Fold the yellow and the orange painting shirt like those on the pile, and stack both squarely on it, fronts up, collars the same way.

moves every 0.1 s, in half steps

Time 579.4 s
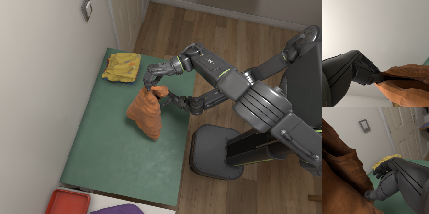C570 R507728337412539474470497595041t512512605i518566605m503566605r490567602l477569592e621705359 L497658323459572444591537481000t515469606i517458606m504463604r489462602l477460592e563598282

R472504490e452480504
R478502493500502503500e460482501
R485502495e469486501
R490500498e477490502
Re486494502
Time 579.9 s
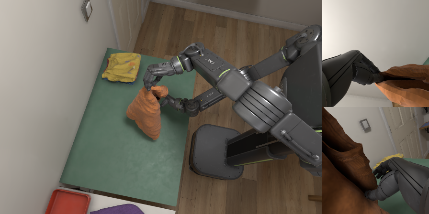C570 R503729336411537475472497596041t512512605i518566605m503566605r490567602l477568592e614702359 L497658323459572444591537481000t515469606i517458606m504463604r489462602l477460592e563598282

hold
hold
hold
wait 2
Rt500505500i500495500m500495500r500495500l500494500
hold
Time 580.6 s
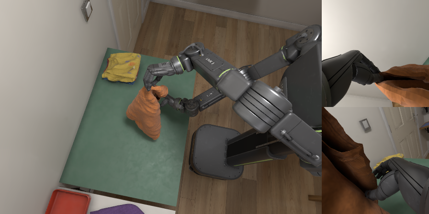C570 R502729336411537475472497596037t513514605i518564605m503564605r490565602l477565592e613702360 L497658323459572444591537481000t515469606i517458606m504463604r489462602l477460592e563598282

Rt500505500i500495500m500495500r500495500l500495500
Rt500505500i500495500m500495500r500495500l500495500
Rt500505500i500495500m500495500r500495500l500495500
Rt500505500i500495500m500495500r500495500l500495500
Rt500505500i500495500m500495500r500495500l500495500
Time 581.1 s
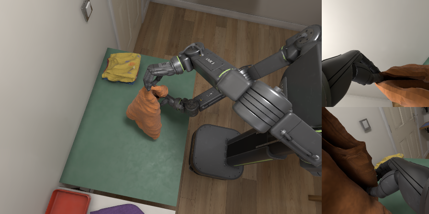C570 R503729336411538475472497596022t513521605i518556605m503556605r490557602l477558592e613702360 L497658323459572444591537481000t515469606i517458606m504463604r489462602l477460592e563598282

Rt500505500i500495500m500495500r500495500l500495500
Rt500505500i500495500m500495500r500495500l500495500
Rt500506500i500495500m500495500r500495500l500495500
Rt500506500i500495500m500495500r500495500l500495500
Rt500506500i500495500m500495500r500495500l500495500
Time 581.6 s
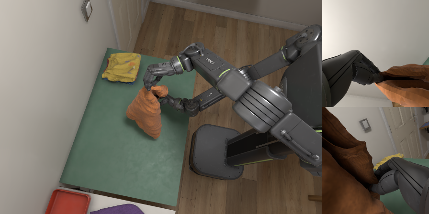C570 R503729336411538475472497596007t513529605i518549605m503549606r490549602l477550592e613702360 L497658323459572444591537481000t515469606i517458606m504463604r489462602l477460592e563598282

Rt500506500i500495500m500494500r500495500l500495500
Rt500506500i500494500m500494500r500495500l500495500
Rt500506500i500494500m500494500r500494500l500495500
Rt500508499i500493498m500494499r500494500l500495500
Rt500510497i500494498m500497498r500494500l501495500
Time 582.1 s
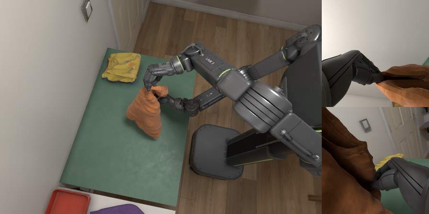C570 R503729336411538475472497596000t513531606i518543606m503543607r490541603l476542592e613702360 L497658323459572444591537481000t515469606i517458606m504463604r489462602l477460592e563598282

Rt501519494i499491497m501494497
Rt502528489i498487494m501492495
Rt503530487i498485493m501491495
Ri497485493m501490495
hold
hold
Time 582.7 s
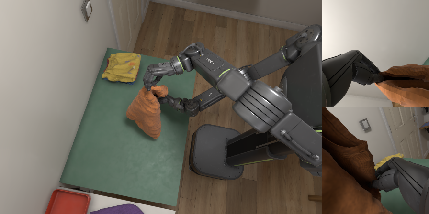C570 R503729336411538475472497596000t514533606i521544606m502544607r490538603l477540592e613702360 L497658323459572444591537481000t515469606i517458606m504463604r489462602l477460592e563598282

hold
Rt501529488
hold
hold
R503498500
Rt502527488i494484493m502491496
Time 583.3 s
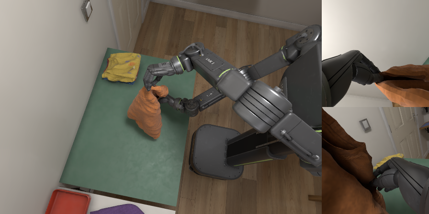C570 R503729336411537475472497596000t514537605i522544606m502542606r490538603l477540592e613702360 L497658323459572444591537481000t515469606i517458606m504463604r489462602l477460592e563598282

hold
hold
hold
R503496503 L503498497
R503492506500498497500i497482492 L503498494503502500500
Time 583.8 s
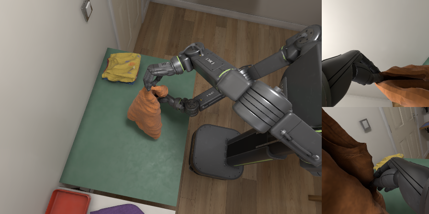C570 R503728337411538475471497596000t513537605i519545606m504542606r490538603l477540592e613702360 L497658323459572444591537481000t515469606i517458606m504463604r489462602l477460592e563598282

R504488513503494494500 L502498490506504500500e491504481
R503482519506490492500 L502500485507504502500e489504470
R505478526507486490500 L500500479510506502500
R504472531508484488500 L497500476510506502500
R504466537512482486500 L497500473513508502500
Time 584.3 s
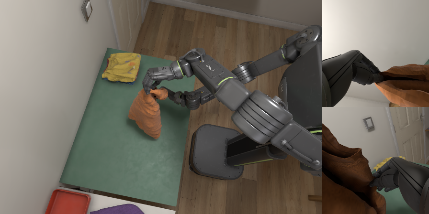C570 R503725341416545469463495593000t512537605i518545606m504542607r490538603l477540592e615702366 L496659320456575450590539480000t515469606i517458606m504463604r489462602l477460592e561597275

R504462540513478485500 L497502470514508501500
R505460541516476485500 L499502469517510501500
R505458541518476484500 L499500466517510501500
R505456541518476484500 L497500464517510501500
R504454540521474484500e482464579 L497502464517510501500
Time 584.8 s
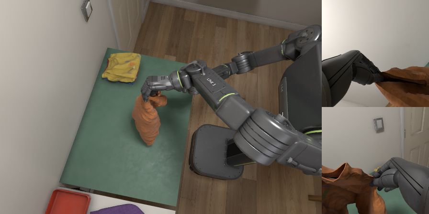C570 R504717350428558462447490584000t512537605i518545606m504542607r490538603l477540592e615700381 L495660313453580462588542478000t515469606i517458606m504463604r489462602l477460592e560595264

R504454537522474485500e481460577 L497502467517510501500
R504454534522476485500e480456570 L499504469518510499500
R504454529522478488500e480458561 L497502470517508498500
R503454524522478488500e479458551 L498502472516508499500
R503454519523478490500e478460544 L500502473516508499500
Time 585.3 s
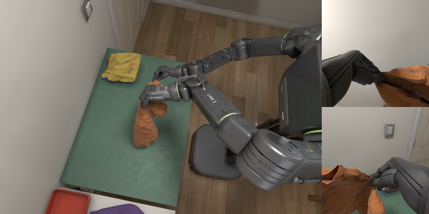C570 R505708357441571462433483572000t512537605i518545606m504542607r490538603l477540592e612691395 L494661308451584476587544478000t515469606i517458606m504463604r489462602l477460592e560595252

R501450516523480490500e477458540 L500504476516508499500
R502446514526480490500 L500504476516508496500e497522446
R501438513527480491500 L498506474516510496500e496530439
R502434511531478493500 L498506474516510496500e497534435
R501430510533478494500 L497506473517510495500e500534438
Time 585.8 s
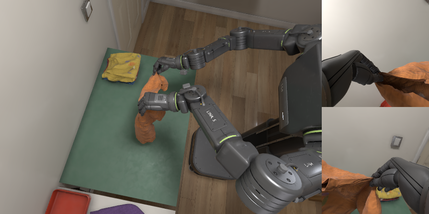C570 R505696360451582469422475557000t512537605i518545606m504542607r490538603l477540592e607682403 L493662303452587489586545477000t515469606i517458606m504463604r489462602l477460592e559599240

R501426510533478494500 L498506474517510495500e503536441
R501426510533478494500 L498506474517510495500e504536442
R501426510534478496500 L498506474517510495500e507536442
R502426509536476497500 L498506477517510495500e507536448
R501428507534478499500 L500506479516510494500e508536452
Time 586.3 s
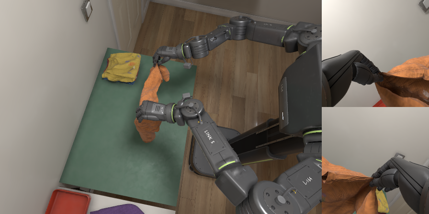C570 R505681362458589483413466535000t512537605i518545606m504542607r490538603l477540592e601671409 L492664299455589503587544476000t515469606i517458606m504463604r489462602l477460592e561606227

R502430509531480501500 L500506479516508494500e509534457
R503438506528480501500 L499506482514508495500
R504442504527482503500 L499506484512508495500
R504450504521484502500 L499504487510506496500
R504458504518488502500 L500502489509506495500
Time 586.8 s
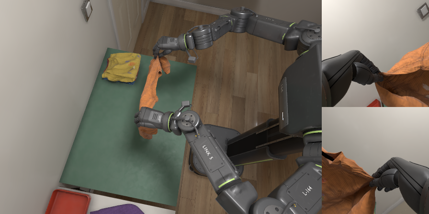C570 R505669364458591496410460516000t512537605i518545606m504543607r490538603l477540592e598662412 L491665295459590514587543476000t515469606i517458606m504463604r489462602l477460592e563612220

R503470503513490502500 L500502492507504496500
R501480501510494502500
R501488501
hold
hold
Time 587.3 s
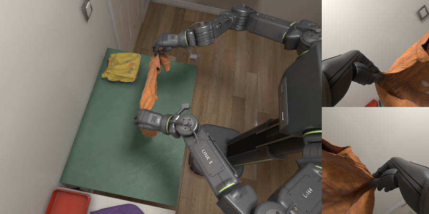C570 R505666365458591499410458511000t512537605i518545606m504543607r490538603l477540592e597659413 L491666295461591517587542475000t515469606i517458606m504463604r489462602l477460592e564612218

L504498499
hold
hold
hold
hold
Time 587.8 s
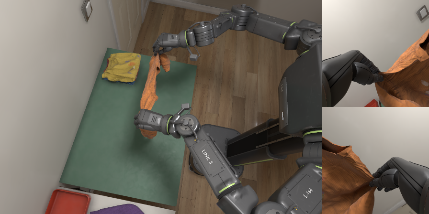C570 R505666365458591499410458511000t512537605i518545606m504543607r490538603l477540592e597659413 L491666294461591517587542476000t515469606i517458606m504463604r489462602l477460592e564612218

hold
hold
hold
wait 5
R501500501501498499500 L500500500500502500500
R499502501503494497500 L496504501497506500500
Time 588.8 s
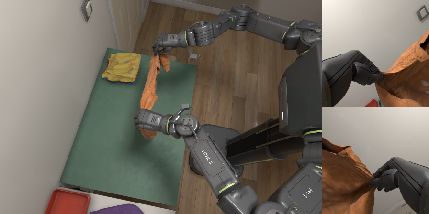C570 R505666365458591499410458510000t512537605i518545606m504543607r490538603l477540592e597659413 L491666294461591517587542475000t515469606i517458606m504463604r489462602l477460592e564612218

R493508504504490496500 L490508501494510497500
R487512507507486493500 L486514502490514495500e492500512
R481516509509482492500 L480518502487518495500e489506515
R477520510510478491500 L477522502486522494500e488504519
R474524510512474489500 L473524503483526494500e485504525
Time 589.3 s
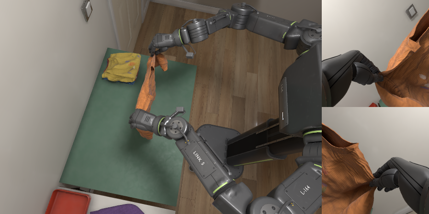C570 R501670366464593500407464497000t512537605i518545606m504543607r490538603l477540592e597658413 L487670295467593514585536461000t515469606i517458606m504463604r489462602l477460592e562613220

R473526509513474488500 L471524504483526494500e483504529
R471526510516472488500 L470524503482526495500e480502537
R473526512516472488500 L470526503480526496500e481502539
R473524512516474491500 L472526502482526498500e480504540
R475524512514476492500 L474524505482524498500e481508539
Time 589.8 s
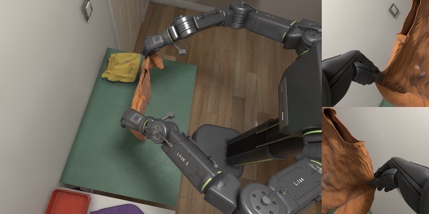C570 R495676369472596504407474474000t512537605i518545606m504543607r490538603l477540592e593654411 L480676296472596507576526441000t515469606i517457606m504463604r489462602l477460592e559613226

R478520509513480493500 L479520503485522498500e482516533
R483518508512482495500 L480516502486518499500e485520528
R488512505510486496500 L487512501490514501500
R493508504507490496500 L492508500493510501500
hold
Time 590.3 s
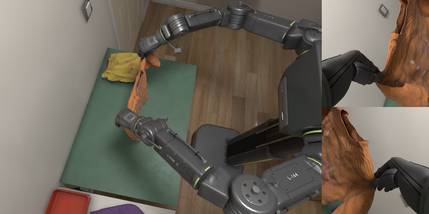C570 R491679370475596508410479462000t512537605i518545606m504543607r490538603l477540592e590653408 L476679296474596502569521431000t515469606i517457606m504463604r489462602l477460592e556616231

R501500501
hold
hold
hold
hold
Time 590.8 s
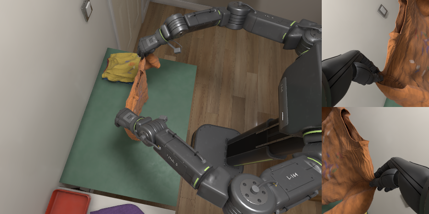C570 R491679370475596508410480462000t512537605i518545606m504543607r490538603l477540592e590652408 L476679296473596502569520431000t515469606i517457606m504463604r489462602l477460592e556616231

hold
hold
hold
hold
hold
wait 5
